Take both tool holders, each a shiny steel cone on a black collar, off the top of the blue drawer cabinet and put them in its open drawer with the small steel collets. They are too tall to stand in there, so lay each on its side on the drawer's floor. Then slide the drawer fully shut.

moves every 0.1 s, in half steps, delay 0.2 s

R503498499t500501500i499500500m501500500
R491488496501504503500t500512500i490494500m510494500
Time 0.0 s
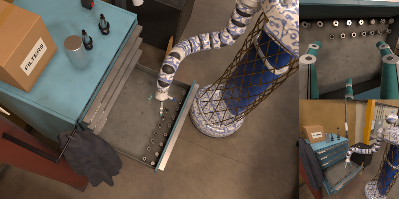C569 R525944413495597476416483449142t500418647i571541647m429541647e557893487

R473474492503510508500
R448454484505520513500t500510499i491495499m509495499
R427434477505528518500t500507499i491495499m509495499
R414420473507534523500t500506500i490495500m510495500
R407410473509536526500t500505500i490494500m510494500e508446407
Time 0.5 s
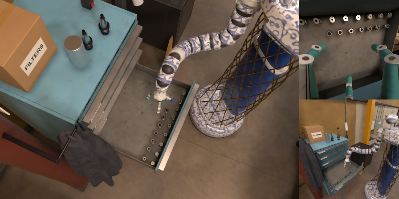C569 R518938411488597478413479456118t500432646i558533647m442533647e557888482

R406404476507540529500t500506500i495497500m505497500
R407396479506540531500t500507500i496497500m504498500
R414392487505540533500t500503500i499499500m501499500
R423386492505540533500t500504501i487493500m513493500
R429382502505540535500t500503500i499500500m501499500e527450414
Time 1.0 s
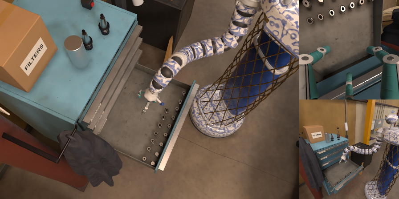C569 R498920407467594488409465478098t500441647i549528647m451528647e559876464

R437378510505540535500t500504500i495497500m505497500
R445372515502540536500t500502500i505503500m495503500
R455372522499538537500
R465370530499538537500
R472368538498536539500
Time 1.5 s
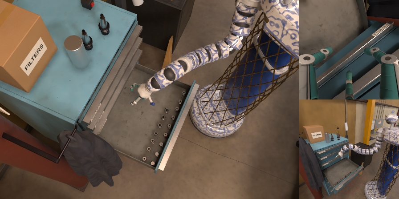C569 R484896409446584501416446501091t500445647i546527647m454527647e565866449

R480366546498536539500
R487368551498534539500
R491368555497534538500e519478478
R493370560494532539500
R495372567494532539500
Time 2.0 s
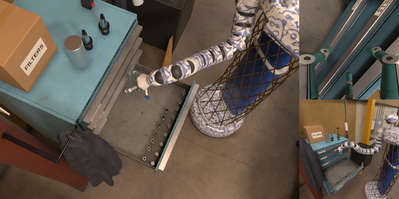C569 R478869418429568514435427521093t500445647i547528647m453528647e570858443

R495376572493532541500e507488494
R494382578493530541500e498496504
R492388588492530542500
R492396594492528542500
R490404598492526542500e478514541
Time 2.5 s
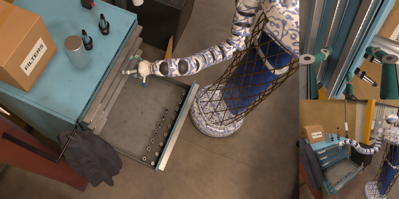C569 R476845433417549528462415536093t500445647i547528647m453528647e570856444

R489412604491524542500e467524551
R486422612490524544500
R485430614491522542500
R487440610491518540500e458534567
R491452596494514534500e462534562
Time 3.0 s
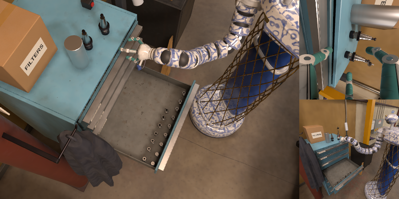C569 R473828452412529538491412546093t500445647i547528647m453528647e566859452

R494468574495510526500
R496480549496508518500
hold
R502494510
hold
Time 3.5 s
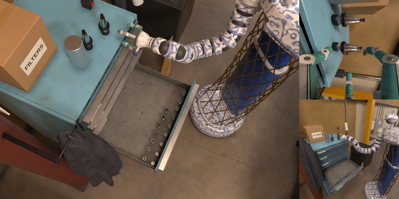C569 R471820468412514545512414550093t500445647i547528647m453528647e559864463

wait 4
R505496498
R508496497
hold
hold
hold
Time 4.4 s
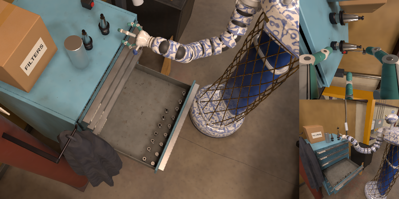C569 R471820469412513546513414550093t500445647i547528647m453528647e559864464

hold
R485504509
R464512522501500503500
R436522537503500503500
R417528549502498505500
R411530553502498505500
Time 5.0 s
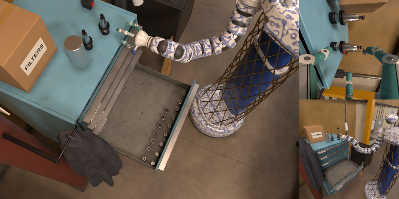C569 R466821471412513546514414549093t500445647i547528647m453528647e557866466

R416528553502498505500
R426522544
R438518536
R445514531
R452510525
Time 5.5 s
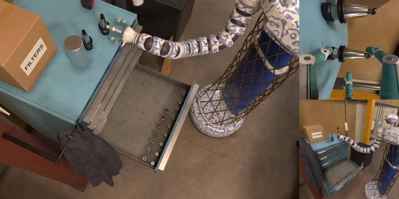C569 R449827481412510546516414548093t500445647i547528647m453528647e549869473

R460508522
R466506518
hold
R491500505
hold
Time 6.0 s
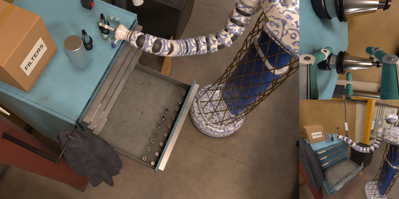C569 R440829486412510546516414548093t500445647i547528647m453528647e545868476

hold
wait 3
R505498498t500505500i496497500m504497500
R507498499
hold
Rt500504500i496498500m504498500
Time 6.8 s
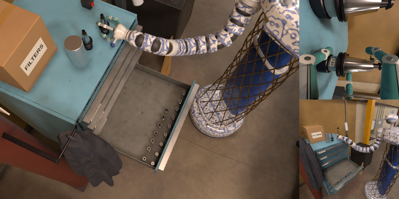C569 R440829486411510546516414548089t500448647i546526647m454526647e545868476

Rt500504500i496498500m504498500
Rt500504500i496498500m504498500
Rt500505500i496498500m504498500
Rt500505500i496498500m504498500
Rt500505500i496497500m504497500
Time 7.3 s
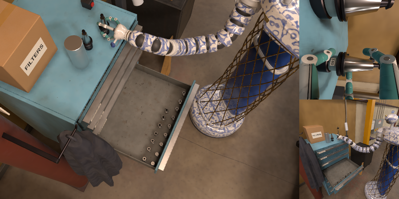C569 R440829486411509545516414548075t500455647i540523647m460523647e545869476

Rt500506500i496497500m504497500
Rt500506500i495497500m505497500
Rt500506500i495498500m505498500
Rt500506500i495498500m505498500
Rt500501500i495497500m505497500
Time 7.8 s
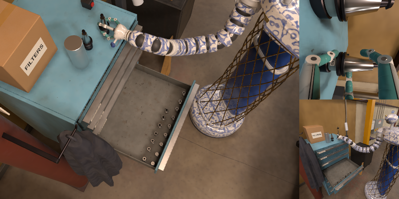C569 R440829486411510546516414548061t500463647i534519647m466519647e545869476

Ri495497500m500499500
Rt500500499i495497499
Ri495497499
Ri496497500
Ri496498501
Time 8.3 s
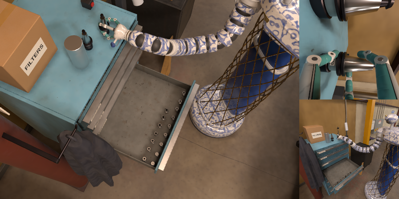C569 R440829486411510546516414548054t500463647i526515646m467519647e545869476

Ri497498501
Ri495498500
Ri498499499m502499499
Rt500512497i486492493m516491495
Rt500523492i474486485m528484488
Rt500529488i467483478m535479481
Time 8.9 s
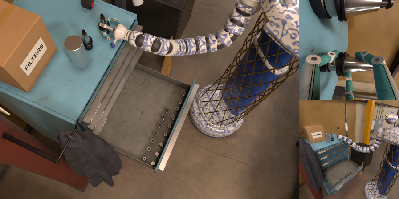C569 R440829486411510546516414548048t500465646i522512646m468518646e545869476

R506494496i470488481
Ri473494484m534477480
Rt500524490i474498486m534476480
Ri474499487m533476481
Rm532476482
Ri473500487m532475482
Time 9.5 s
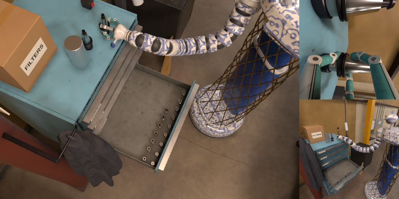C569 R440830486412510545515414548039t500469645i516503643m470519646e545869476

hold
R511482494i473501487m532474481
R521462487
R539444471498500499500t500523490i474501487m533475480
R561438450497498497500i478501489m537478480
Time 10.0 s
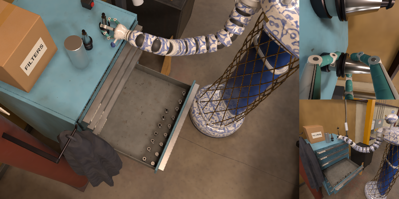C569 R440829486412510545515414548039t500470645i514504643m466517647e545868476

R582440427494498493500i486501493m544485480
R600442406491496490500i490501495m546488480
R609452390491496485500
R613458381490496483500i484489487m546488481
R609478375489496480500
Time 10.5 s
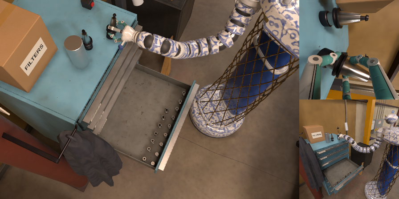C569 R456819472411517543509415552038t500470645i508506641m459511646e552860463

R601494369487494479500
R586516363484494476500
R568536359483494473500
R550558360482494470500
R533574364482492470500
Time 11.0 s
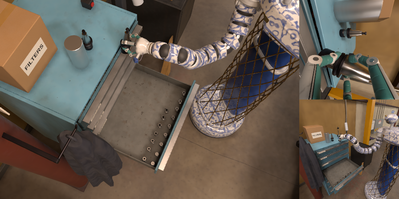C569 R472819449413531538497419559037t500470645i508502640m461513647e564852445

R521584372482492472500
R511592374482492472500e524482441
R509596380482492470500e513482449
R508602381481492470500e505484459
R508604388481490470500e494490469
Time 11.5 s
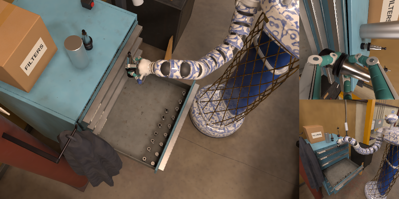C569 R477840420421554528477431568037t500470645i509501640m462514647e574848426

R509610395479490469500e487494479
R508618407479490467500e477504492
R512624418479490467500e471516502
R512634433479490467500e463530514
R513640449479492467500
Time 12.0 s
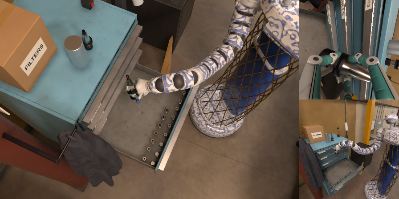C569 R478861401431570517462445574037t500470645i509501640m463515647e573848421

R516646463481492468500
R519648478481490468500
R518648493481490470500
R518648508481490470500
R520652520482492470500
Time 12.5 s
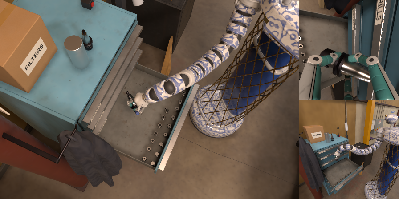C569 R481892391447584504448464577036t500470645i510500640m464516647e566858425

R519648530484492471500m540480480
R523648536484492471500
R525648537484490471500
R522646540484492471500
R524650539486492472500
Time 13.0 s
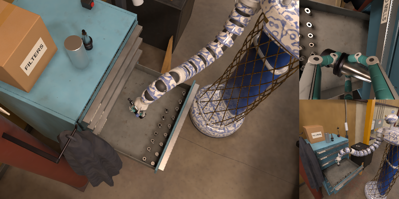C569 R485927395465593491438485577036t500471645i510500640m465517647e557882443

R523648538486492472500i481496487m538478479
R524648541486492472500i481495488m539480480
R522648536485492474500
R518646530487494479500
R515636522491496485500
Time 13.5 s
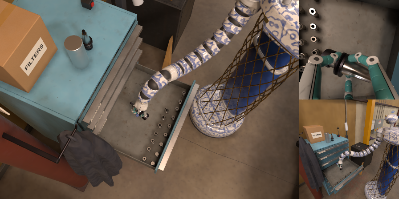C569 R489956401481596482433501575036t500472645i510500640m465518647e554897455

R510616513
R508588508
R505560504
R503538503
R503528503
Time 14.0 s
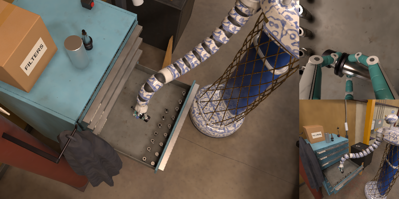C569 R491984404489597477432510573036t500472645i511500640m466520647e552909461

R501522503
R500518500
R503512499
hold
Rt500519492i479494486
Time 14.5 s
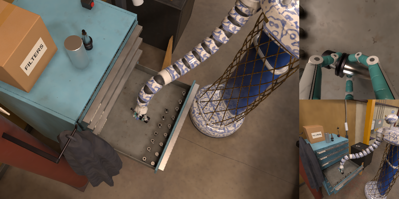C569 R490990404489596476432510573035t500473644i511500641m467521647e552911460

R505496502
Ri478494485m537476480
hold
R502490501500500500500
hold
hold
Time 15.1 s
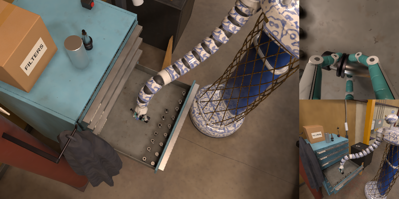C569 R491991405490596476432511573035t500474644i512501641m467521647e552911460

hold
R504490502500500500500t500517492i478494484
hold
hold
hold
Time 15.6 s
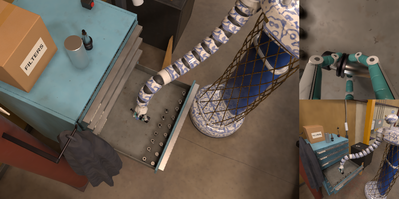C569 R491991405490596475432512573035t500474644i511500641m467521647e551911461

R503492499t500517493i479493485m536477482
R501500498t500508497i489497494m519488494
Rt500499500i500500501m500500501
R503498499t500497500i502501500m498501500
Rt500495500i503502500m498501499
Rt500487501i517513502m492504498
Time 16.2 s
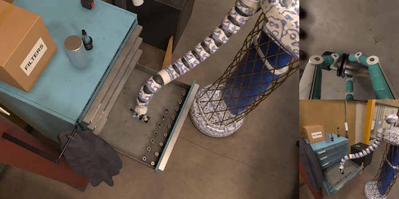C569 R491992405490596475433512573039t500473644i513501642m464523649e551910461

Rt500480502i533523503m484507498
Rt500484502i528521503m483507498
Rt500488502i515513502m492503499
Rm503498500
Rt500499500m509495500
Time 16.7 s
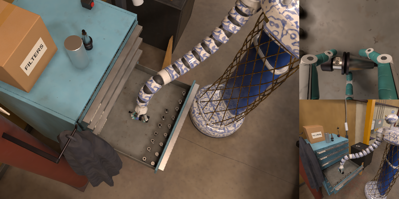C569 R491991405490596475432512573081t500454646i539520646m451529646e551910461

Rm508495501
R503502499502502501500
R503502499504504502500
R503502499504506502500
R503500499502508501500
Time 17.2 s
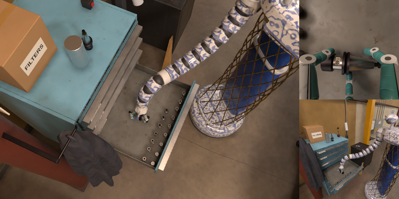C569 R491991405490596475433512573083t500451646i543525647m457525647e551910460

R503498499500510500500
R503498499500512500500
R503498499499512502500m500499499
R503498499499512502500
R503498499500512500500
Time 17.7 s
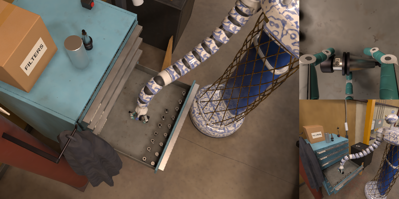C569 R491992405488597477437511577083t500451646i543525647m457525647e552911459

R503498499500510500500m501499500
R503498499500508500500
hold
hold
hold
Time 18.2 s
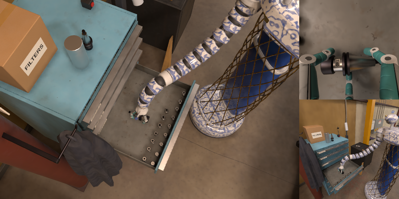C569 R491992405486597478443511581083t500451646i543525647m456525646e553912459

Rm502499500
hold
hold
R500498500
hold
hold
Rm502498501
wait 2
R503472499t500494500i505503500m497502500
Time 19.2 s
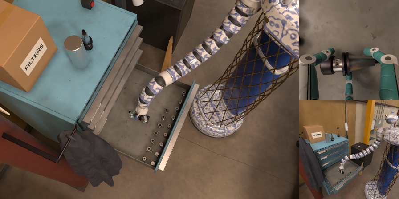C569 R491992405486597478443511582083t500451646i543525647m457524647e553911459

R503444499m496503500
R502408501501502503500m496503500
R499384502501506507500
R498372505503512514500m499501499
R495364507502516520500
R495362511503520528500
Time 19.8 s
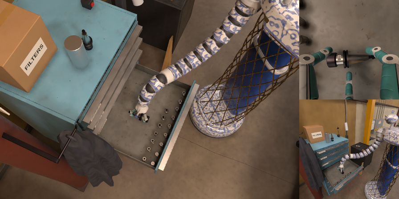C569 R491980405485596478444510582093t500445646i547527647m453527647e555910461

R493358512503524532500
R492356514503526534500
R490356513504528537500
R491358516504528537500
R492358514504528537500
